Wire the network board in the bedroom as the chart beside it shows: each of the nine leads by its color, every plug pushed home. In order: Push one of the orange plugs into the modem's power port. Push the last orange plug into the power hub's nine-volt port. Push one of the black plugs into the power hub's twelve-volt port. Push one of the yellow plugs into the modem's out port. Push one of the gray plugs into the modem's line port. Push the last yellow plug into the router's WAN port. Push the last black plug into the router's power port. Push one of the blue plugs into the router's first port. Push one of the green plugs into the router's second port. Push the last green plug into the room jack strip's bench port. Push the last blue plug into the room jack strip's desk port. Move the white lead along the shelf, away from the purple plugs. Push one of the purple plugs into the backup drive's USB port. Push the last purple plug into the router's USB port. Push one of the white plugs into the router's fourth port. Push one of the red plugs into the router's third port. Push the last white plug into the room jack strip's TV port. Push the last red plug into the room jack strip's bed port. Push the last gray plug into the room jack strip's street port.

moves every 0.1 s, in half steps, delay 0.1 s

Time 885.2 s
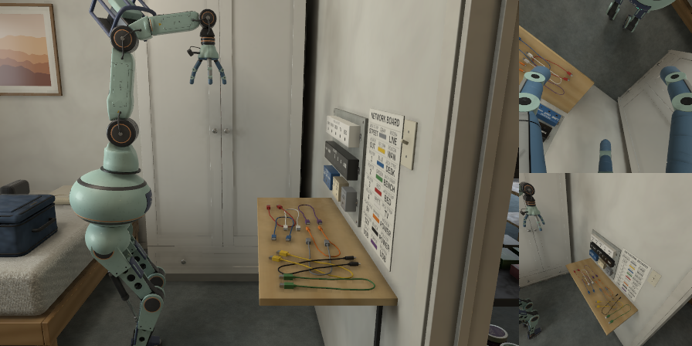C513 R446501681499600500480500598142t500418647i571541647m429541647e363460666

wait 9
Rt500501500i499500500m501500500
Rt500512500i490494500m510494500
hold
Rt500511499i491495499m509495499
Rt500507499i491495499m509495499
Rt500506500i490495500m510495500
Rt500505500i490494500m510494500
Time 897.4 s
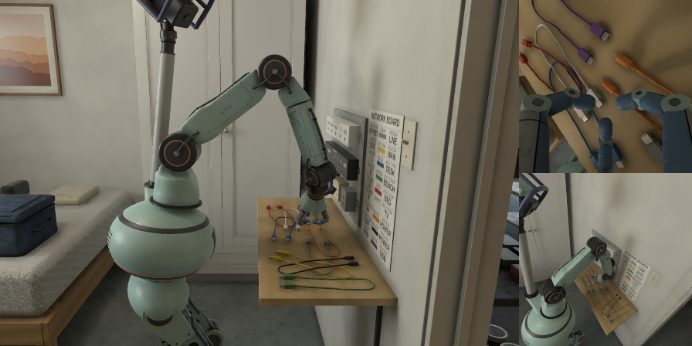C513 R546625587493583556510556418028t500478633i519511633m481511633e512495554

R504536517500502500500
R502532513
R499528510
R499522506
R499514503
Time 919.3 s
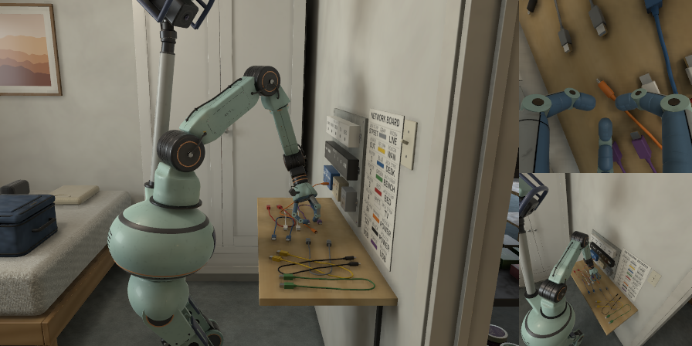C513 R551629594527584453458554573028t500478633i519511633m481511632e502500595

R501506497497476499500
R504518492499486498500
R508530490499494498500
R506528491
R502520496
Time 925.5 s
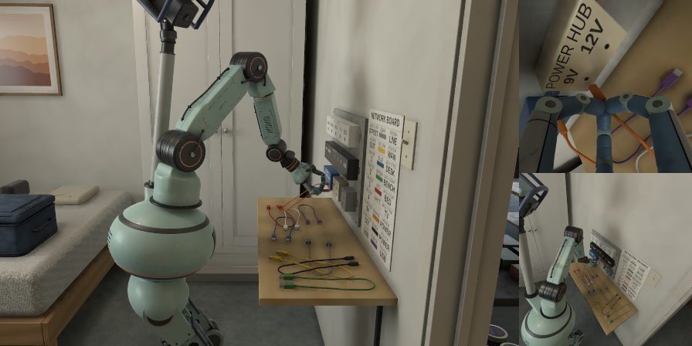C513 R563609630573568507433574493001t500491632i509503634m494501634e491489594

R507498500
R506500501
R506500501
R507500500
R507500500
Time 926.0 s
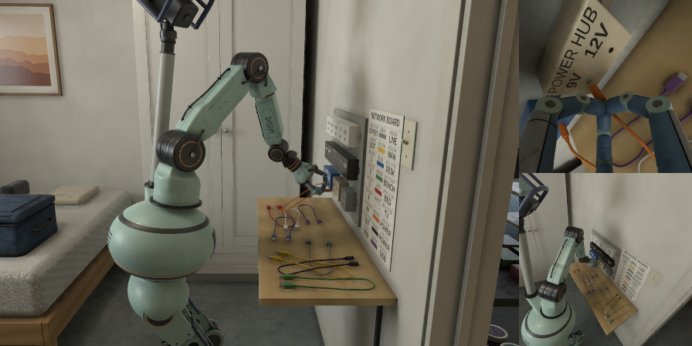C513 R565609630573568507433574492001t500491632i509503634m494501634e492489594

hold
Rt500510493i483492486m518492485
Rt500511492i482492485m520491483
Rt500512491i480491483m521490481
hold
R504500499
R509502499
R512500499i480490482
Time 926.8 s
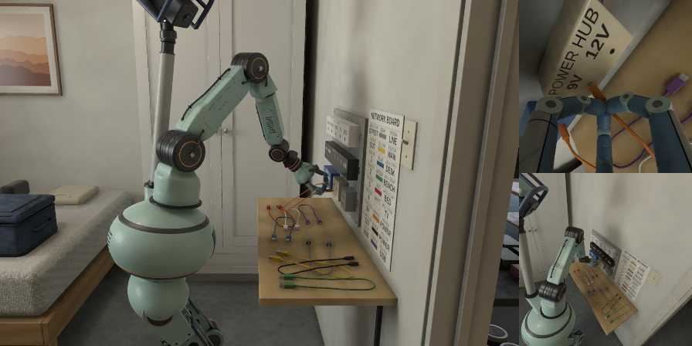C513 R566609630573568508433574492000t500491632i509503634m494501634e492489594

R514498500
R517498501t500512491
R519500500
R522498500
R524498501
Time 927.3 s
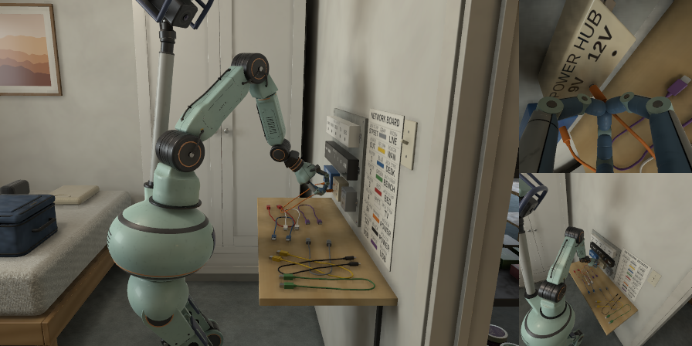C513 R567609630573568508433574492000t500492632i509504634m494502634e493490594

Rm522489480
hold
hold
R507502500
R499504498
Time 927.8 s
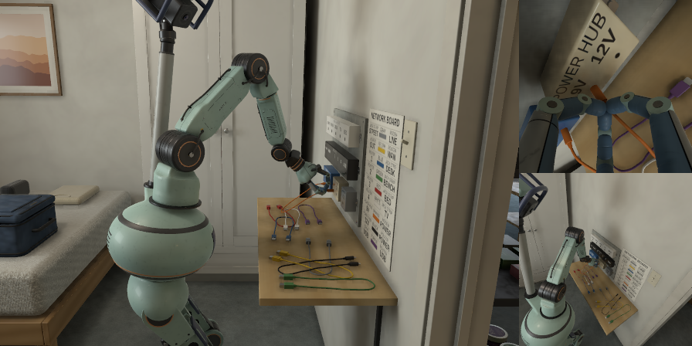C513 R568608630573568508433573492000t500492632i509504634m494502634e493490593

R494504499
R492504498
R493502500
Rt500513490
Ri480491482
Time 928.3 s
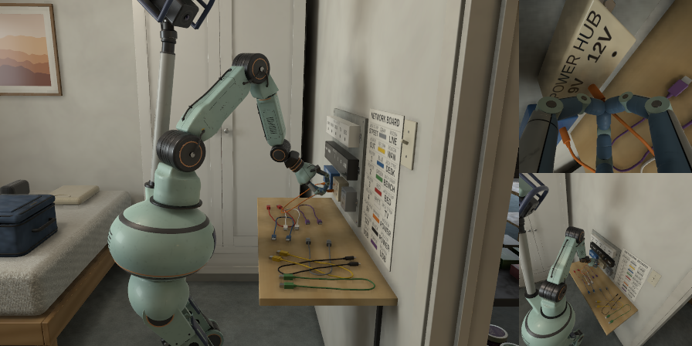C513 R567609630573567507433574492000t500491633i508502634m494501635e493490594

Rt500512491i481492484m520491482
Rt500510492i483493486m519492484
Rt500505494i489496490m512496489
Rt500495499i502503497m498504496
Rt500488501i510509499m488510498
Rt500488502i511510500m486512499
Rt500492501i511508501m487509501
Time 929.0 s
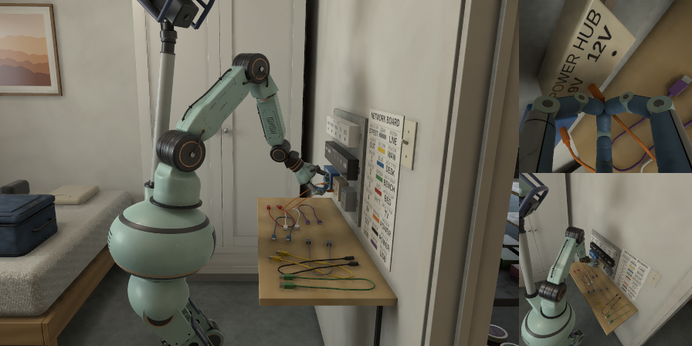C513 R567609630573568507433574492006t500486632i510504631m492503631e493490594

Ri505503500m494504500
Rm499501500
hold
hold
R494498499
R476484499
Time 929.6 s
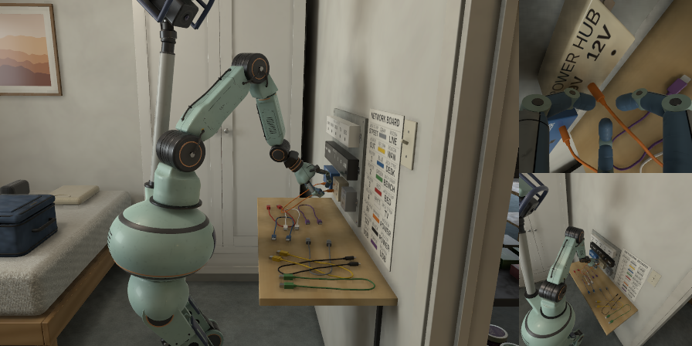C513 R567609630573568507433574492028t500478633i519511632m481511632e493490594

R457468497501502502500
R447462482508518504500
R449464462517536508500
R462476453523550509500
R477488448525556510500
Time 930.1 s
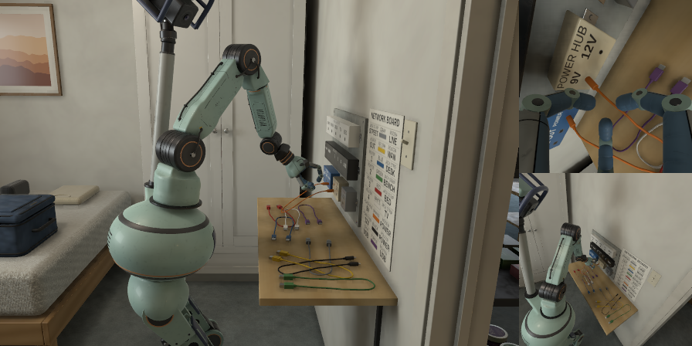C513 R556601625572569503431572506028t500478633i519511632m481511632e484482590

R485496448527560511500
R489498450527560511500
R492500452525560510500
R493500454524560508500
R496500457524560508500
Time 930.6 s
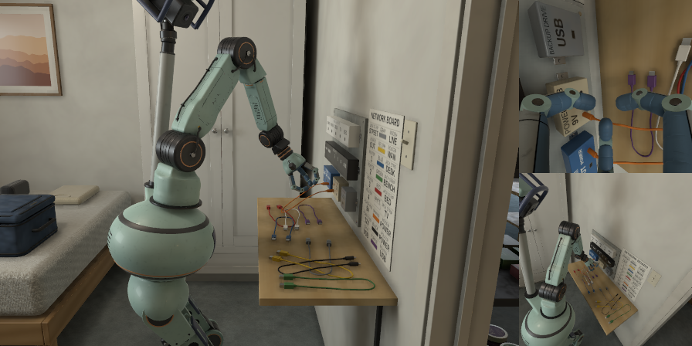C513 R551600611562577484443558558028t500478633i519511632m481511632e482478586

R497502456526562507500
R498504458525560505500
R500504457525560505500
R501504458523558506500
R501504458523560506500
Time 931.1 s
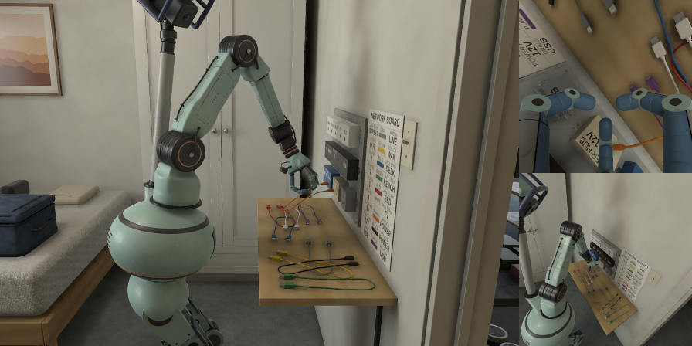C513 R550600599545585473484538591028t500478633i519511632m481511632e483477581

R502504460524560503500
R502504460524562503500
R502504460522560505500
R505506461522558505500
R506506462524560503500
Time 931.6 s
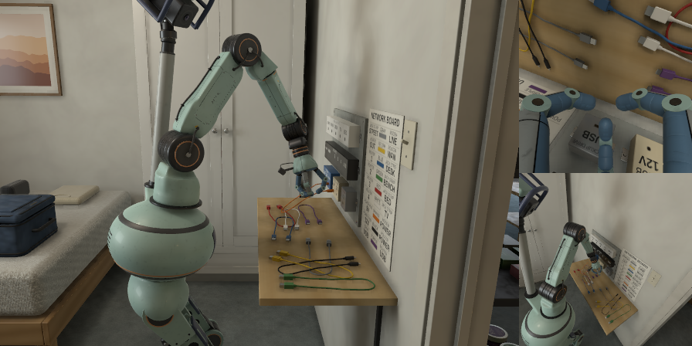C513 R549602588525593473537517592028t500478633i519511632m481511632e486477576

R506506462524560503500
R506504462521560503500
R508506461521560503500
R508508461523560502500
R508508461523560502500
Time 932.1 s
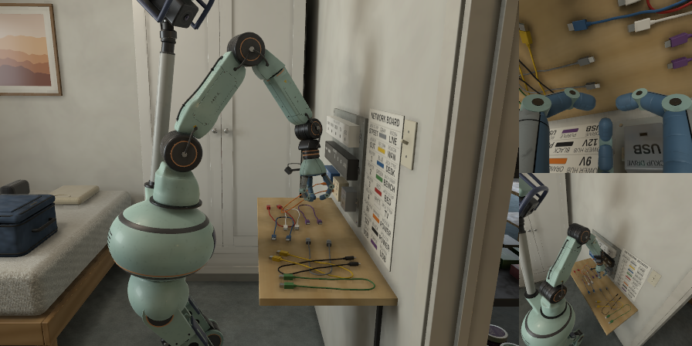C513 R551604578510598483581502559028t500478633i519511632m481511632e490477569

R508506461521560503500
R508506461521562503500
R509508463521562503500
R509508463523560502500
R509506463523558502500
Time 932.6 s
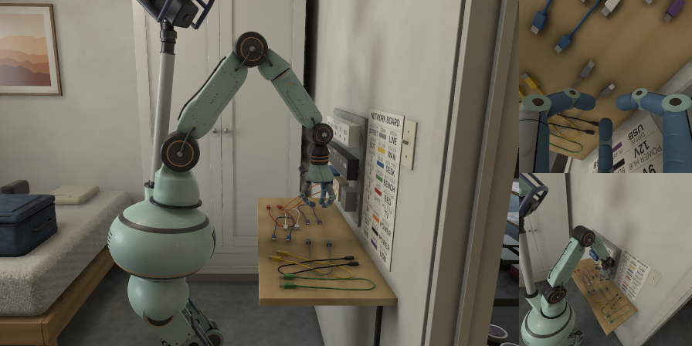C513 R553606569503600500600497504028t500478633i519511632m481511632e493478561

R510506460521562503500
R511508462520562501500
R511508462520562501500
R511508462521562503500
R509508463521560503500
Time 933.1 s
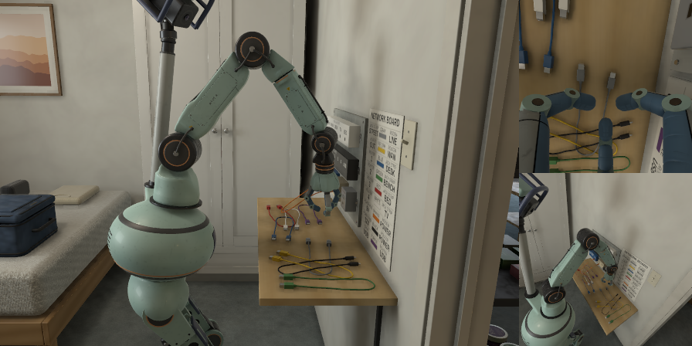C513 R556608559506598518586503449028t500478633i519511632m481511632e496479552

R509508463520560501500
R509508463520560501500
R510510465521560503500
R512510463521562503500
R511512462521560503500
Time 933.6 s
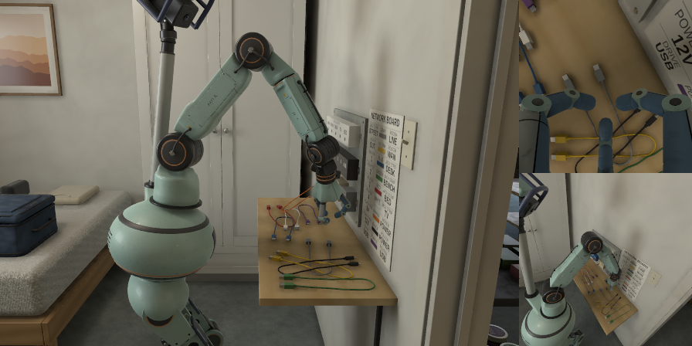C513 R559610550518594530545520413028t500478633i519511632m481511632e497481544

R511512462521562503500
R512514463521562503500
R510516465519560504500
R510518465519560504500
R512518463521562503500
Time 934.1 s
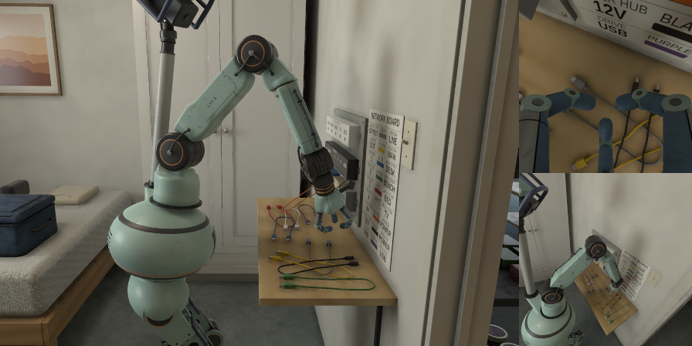C513 R562613540533588533490538408028t500478633i519511632m481511632e499483537

R512522461521560503500
R512524461519560504500
R511528462519560504500
R509530463519562504500
R509532463519560504500
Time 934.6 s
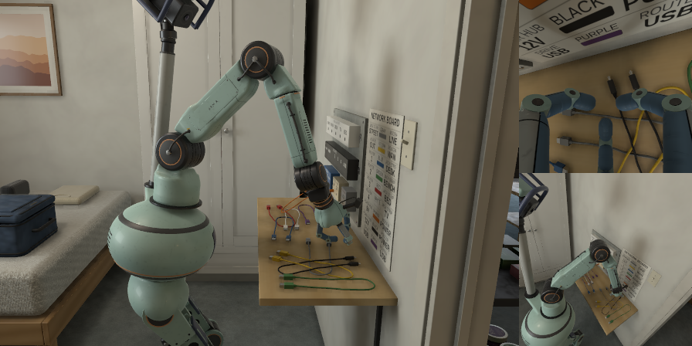C513 R566619529547584526442552438028t500478633i519511632m481511632e503488531

R510534465517556503500
R508530473513544501500
R505520482508530502500
R502510492504516502500
R501504497
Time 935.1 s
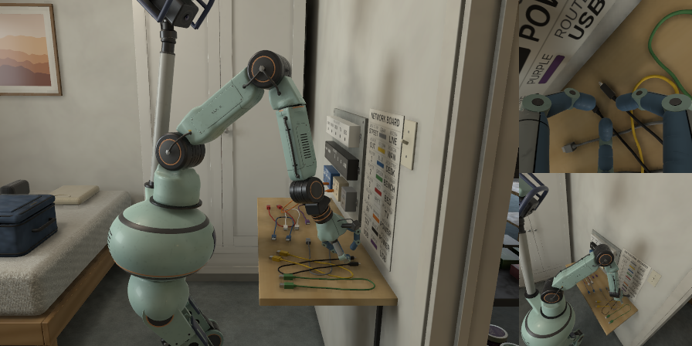C513 R568627521554583515421556477028t500478633i519511632m481511632e508494528

hold
hold
R504510507499506498500
R509522511499512498500
R513532508500510500500
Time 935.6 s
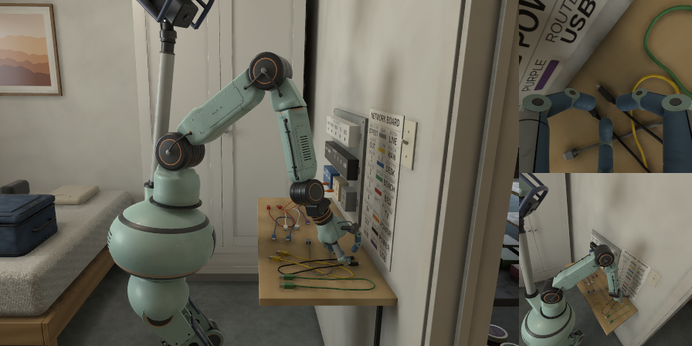C513 R569629521555583513420556481028t500478633i519511632m481511632e509495529

R512532504
R508526502
R504516499
R502508499
Ri500500501m500500501
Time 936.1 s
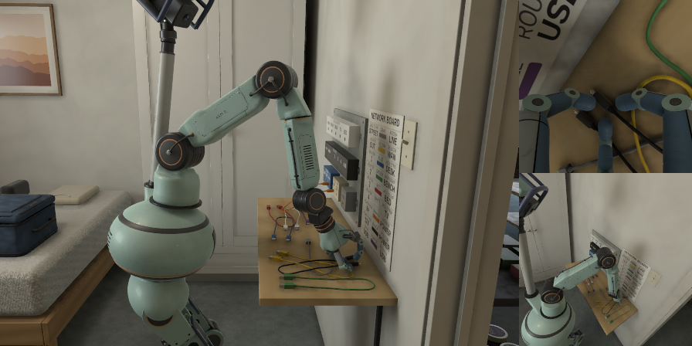C513 R571635522555583511419556484028t500478633i519511632m481510632e513500529

R503506501
hold
Rt500505500i496498501m504499501
hold
R504506499t500505499i495498500m505499500
Rt500504500i495498500m505498500
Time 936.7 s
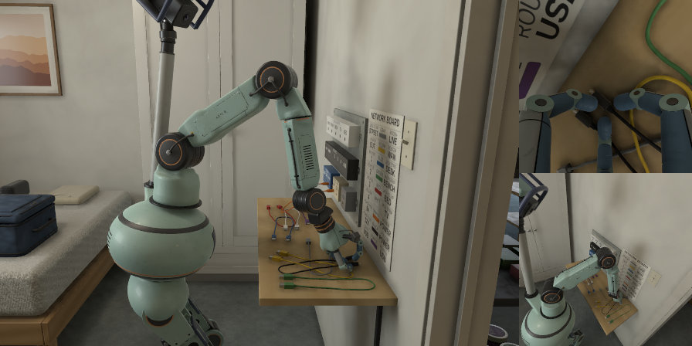C513 R571635522555583511419556484023t500482633i517509633m482509633e513501529

R502508499t500504500i495498500m505499500
R500508500i495499500m505499500
R499508498t500504500i495499500m506499500
Rt500499500i495499500
Ri497500500m506500500
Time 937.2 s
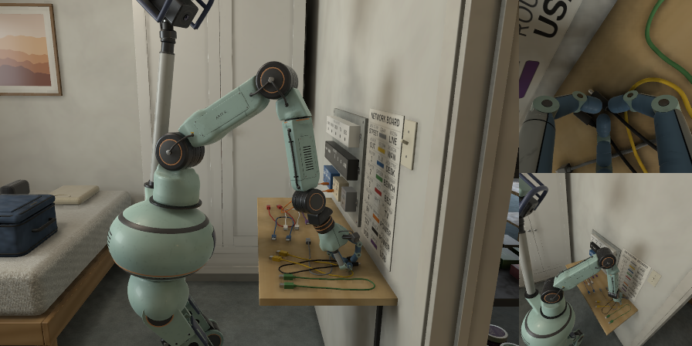C513 R571636522555583511419556484012t500487633i512505633m485505633e513501529

Ri500501500m506499500
Rm506500500
R500502500m506500499
R502496499t500501500i498501500m503502499
R502482499t500504498i494498497m506500496
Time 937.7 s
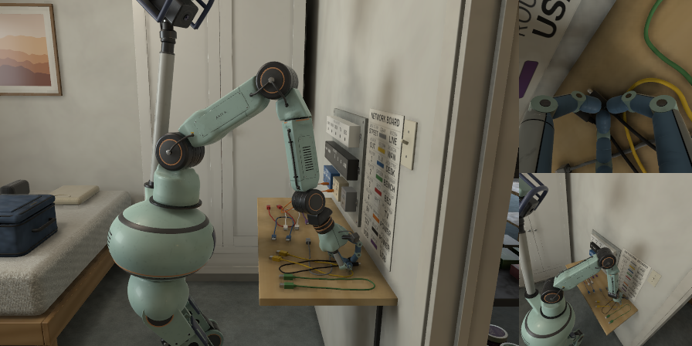C513 R570636522555583511419556484008t500485633i511504633m490503633e513501529

R500466500t500505497i493498496m505499496
R499458498i493497496m506497496
R500458500t500503498i492497495m507497495
R500470500t500503499m508497495
R500480500t500503499i491497494m509496494
